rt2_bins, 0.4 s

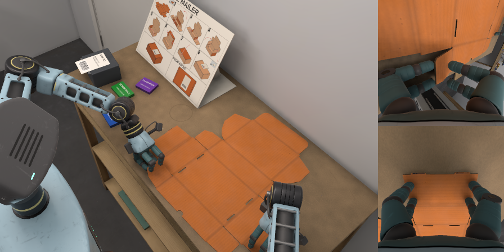R 520 -254 15, 0 0 -100, -100 -6 0, 101, tips 18 -58 131, 19 59 131, -19 59 131, -19 -59 131. L 389 123 16, 4 -65 -76, 5 -76 65, 20, tips 19 18 109, 19 -18 108, -19 -18 108, -19 18 108. Base. Camera 83 -454 1018, 39 50 -77, 79 -61 0

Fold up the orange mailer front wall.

0 128 128 128 128 128 128 58 128 128 128 128 128 128 128 128 128 128 129 128 128 122 127 128 128 128 247 128 124 125 128 136 125 128 136 125 128 120 125 128 128 128
